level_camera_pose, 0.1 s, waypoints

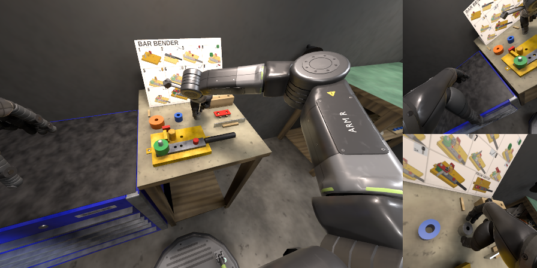R -3 399 506, 0 100 0, 31 0 95, 41, tips 15 18 124, 24 73 126, 6 74 125, -10 40 66, -21 39 60. L -298 211 144, 1 100 1, 29 0 -96, 96, tips 15 13 123, 21 -106 124, 4 -106 125, -12 -107 121, -28 -103 103. Base. Head -17 40. Camera 432, 3 73 68, 100 -4 0
R499600377500600500531500595041t500500500i500500500m500500500r500500500l500500500 L425553286501600501529500404096t500500500i500500500m500500500r500500500l500500500 B500500500 E500500

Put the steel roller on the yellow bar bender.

R499601376500600500532500595029t500505500i500492500m500493500l501500499 L425553286501600501529501404096r500501500l500499499 E499498
